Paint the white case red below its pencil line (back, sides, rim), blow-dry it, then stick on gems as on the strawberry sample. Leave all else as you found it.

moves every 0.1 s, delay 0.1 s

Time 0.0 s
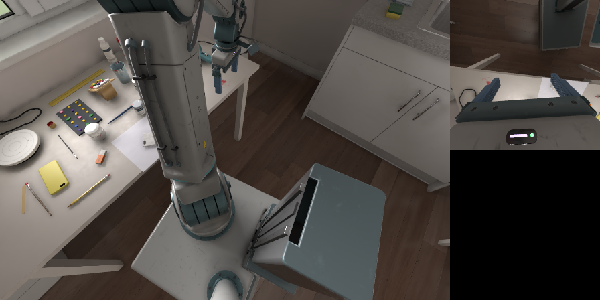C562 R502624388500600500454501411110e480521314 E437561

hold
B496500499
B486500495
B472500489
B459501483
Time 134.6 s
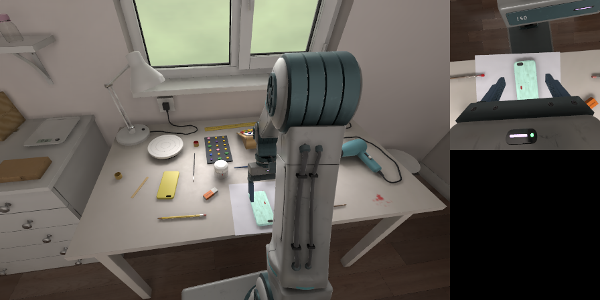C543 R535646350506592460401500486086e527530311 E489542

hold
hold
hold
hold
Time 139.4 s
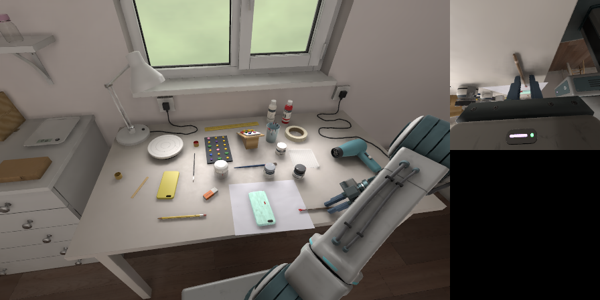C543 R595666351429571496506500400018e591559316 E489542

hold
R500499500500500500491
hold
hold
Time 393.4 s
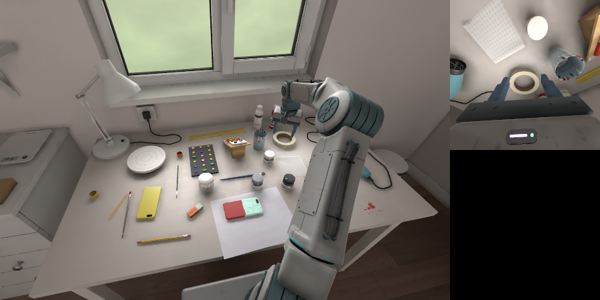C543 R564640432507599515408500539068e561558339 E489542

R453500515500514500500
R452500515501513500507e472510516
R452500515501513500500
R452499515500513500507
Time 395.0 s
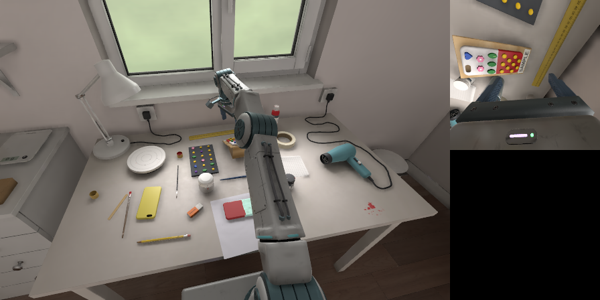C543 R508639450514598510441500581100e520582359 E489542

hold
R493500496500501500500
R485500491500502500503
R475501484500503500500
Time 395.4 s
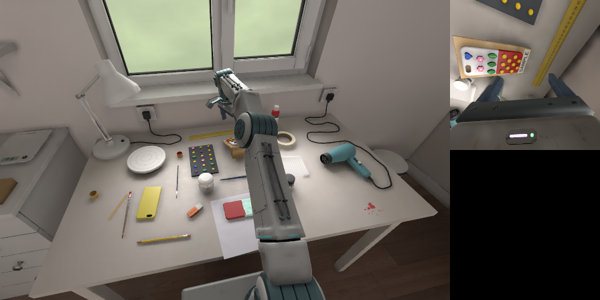C543 R506639449514599510442500582100e519579358 E489542

R468502480500504500500
R463502477500505500500e488482490
R461502476500505500504e487485490
R462503475500505500500e486486490
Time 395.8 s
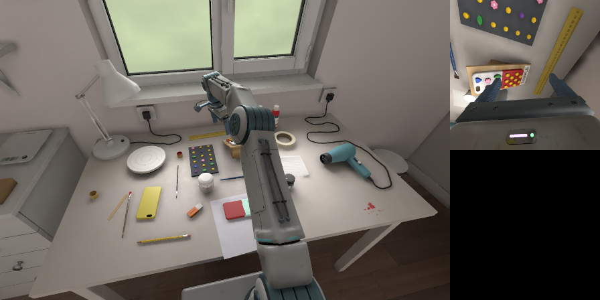C543 R492640441515598510447500585107e515572353 E489542

R461502475500505500500
R462502476499505500500
R464503477499504500503
R472502482500503500500
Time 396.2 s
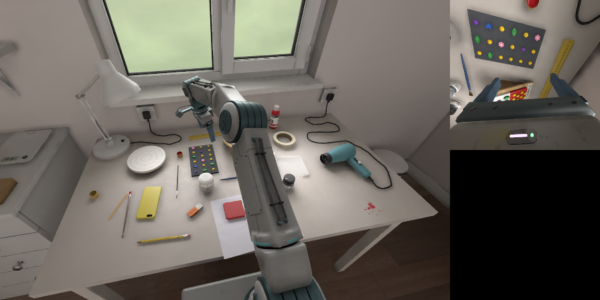C543 R478641432515598508453500588107e509568350 E489542

R480501487500502500500
R490500494
hold
hold
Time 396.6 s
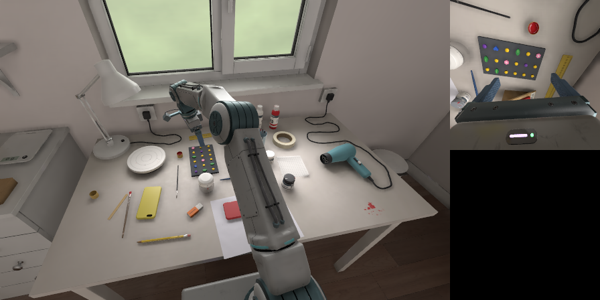C543 R469642426516598508456500590110e505567348 E489542

hold
hold
hold
hold
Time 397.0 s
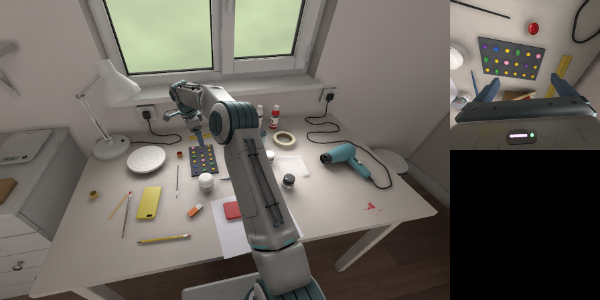C543 R469642426516598508456500590110e505567348 E489542

R501502496500495501494
R503505492499488501480
R505508486499480502500
R506511482498473503486
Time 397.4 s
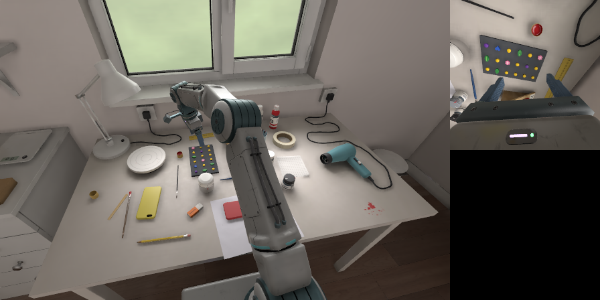C543 R470643425514599508449500586090e506565347 E489542

R507512479497469503500e527484495
R507513479497468503486
R507513479496468503500
R507513478496468502486
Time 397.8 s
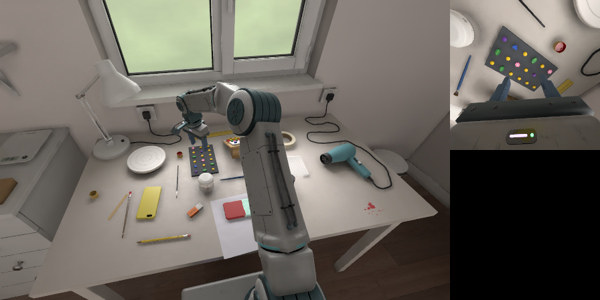C543 R472648417506599509418500557062e516558345 E489542

R507512479496469501500
R507513479496469501486
R508513478495469501500
R508512479495470500494e519502502
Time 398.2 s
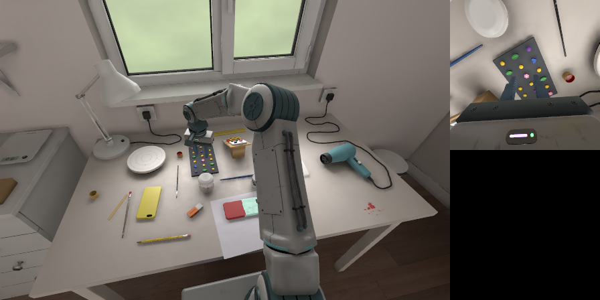C543 R475653408501600506401500515034e525556344 E489542

R506510483497476500500
R504507489498483500500
R502503494499491500500
R501501498
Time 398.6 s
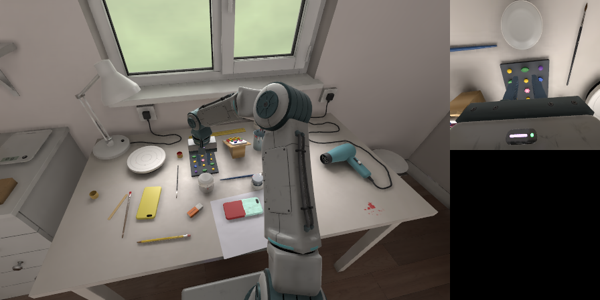C543 R478658401500600501402500479028e530556344 E489542

hold
hold
hold
R500504498499501500500
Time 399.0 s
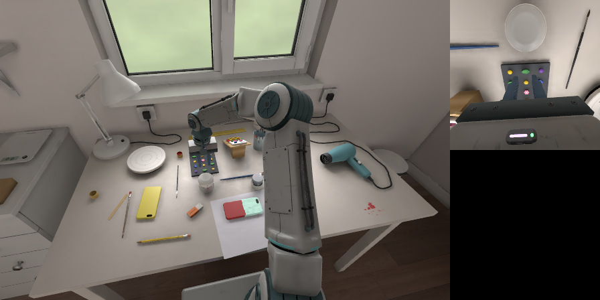C543 R478658400500600501403500477028e531556344 E489542

R500508496499502500500
R500513496500502500500
R500514496501502500500
R500513497
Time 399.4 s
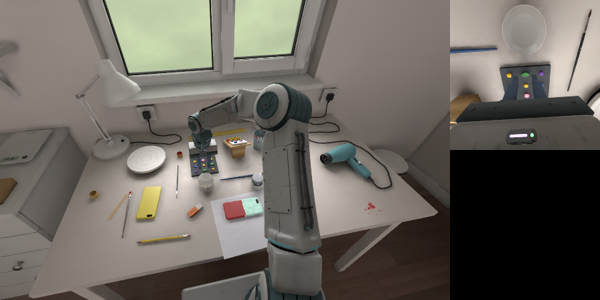C543 R478661399500600500402500479028e530557345 E489542

R500509499
R501506500
R501504500
hold
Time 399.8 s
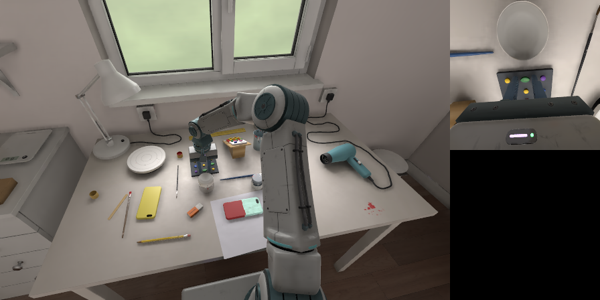C543 R478665398500600501402500480028e530558346 E489542

hold
R500501500
R500500500
R500498500
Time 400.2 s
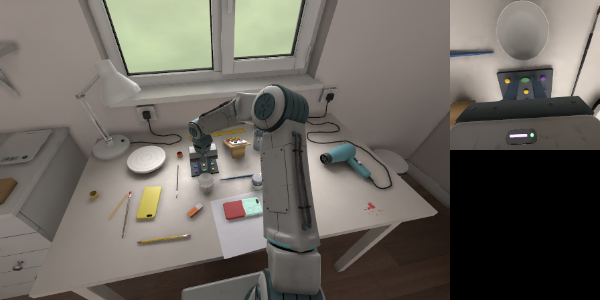C543 R478665398500600501402500480028e529558346 E489542

R500497500500500500486
hold
hold
hold
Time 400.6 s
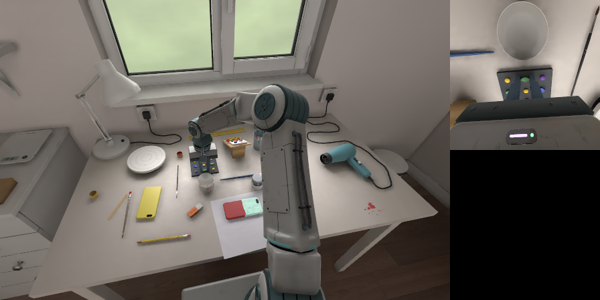C543 R478664398500600501402500480019e530558345 E489542

R501500500500500500491
R501500500500500500491
R500500500500500500491
hold
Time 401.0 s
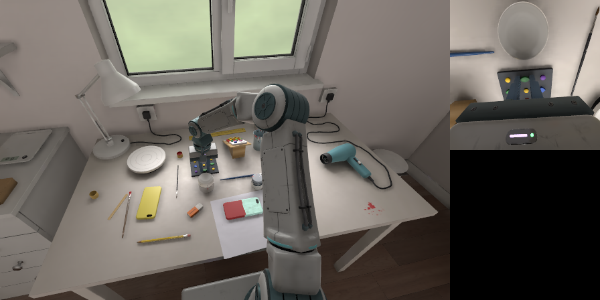C543 R478664398500600501402500480019e530558345 E489542

hold
hold
R501495499
R502489498
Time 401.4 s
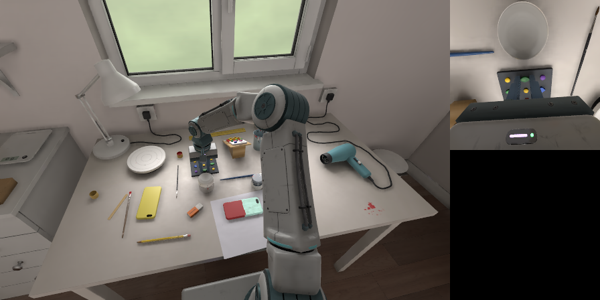C543 R478664398500600501402500480019e530558345 E489542

R507478493
R512469487e514479481
R519466480
R524471475499500500500
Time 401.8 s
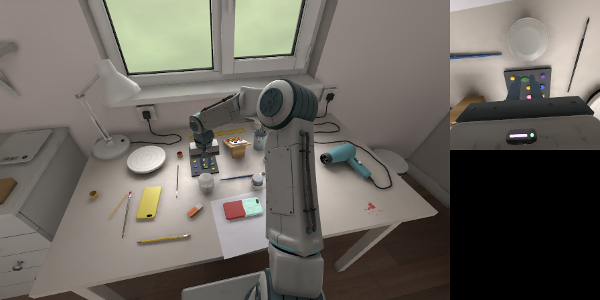C543 R482654395500600501402500480019e535549338 E489542

R528482470
R530493467
R532502467
R531506466
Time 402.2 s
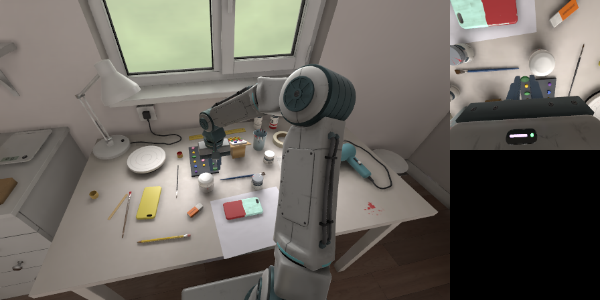C543 R492648384500600500402500480019e540541328 E489542

R532510466
R532513466e512488478
R532514467e511490479
R532514467e509491480
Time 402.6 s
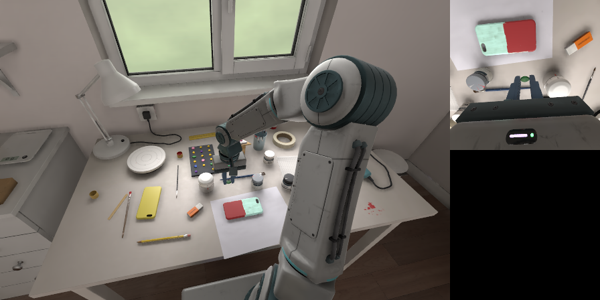C543 R505652370500600500402500480019e544534317 E489542

R530514468e507492482
R526515472e505494486
R518513481e503498494
R510511489e502501500
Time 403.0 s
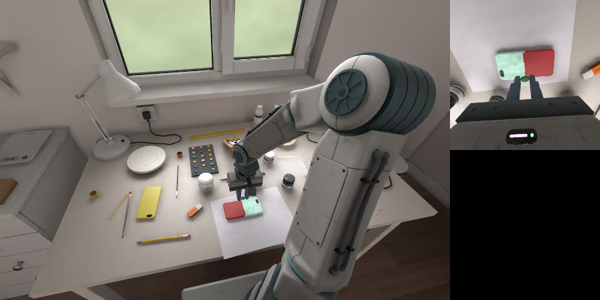C543 R518659355500600500402500480019e548531309 E489542

Re501501503
hold
hold
hold
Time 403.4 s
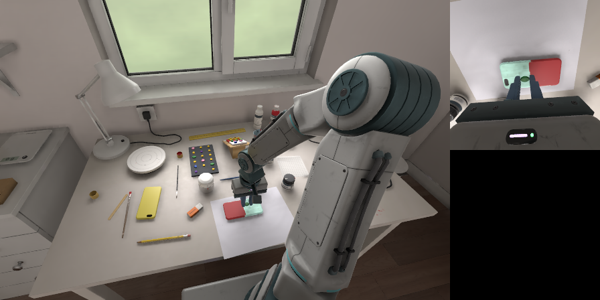C543 R520661354500600500402500480019e548531310 E489542

R500500500
hold
hold
R500502500500499500500
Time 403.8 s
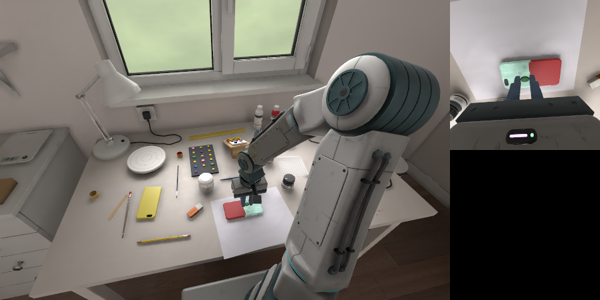C543 R520661354500600500402500480019e548531310 E489542

R501505501
R501508501
R502509501
R501507500
